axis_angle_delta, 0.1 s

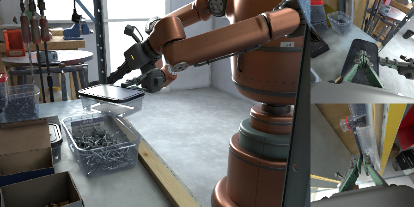R 534 -409 82, 100 -1 2, 2 0 -100, 8. L 635 -381 137, -2 -83 -56, -100 2 0, 0. Camera 1337 267 344, -79 -54 -30, -56 83 -1

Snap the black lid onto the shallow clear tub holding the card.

right position: 0.0 0.0 -0.1; rotation: -0.54 -0.79 -0.28 0.4; gripper: 0.0
left position: 0.1 -1.9 0.1; rotation: 0.87 -0.50 -0.04 0.8
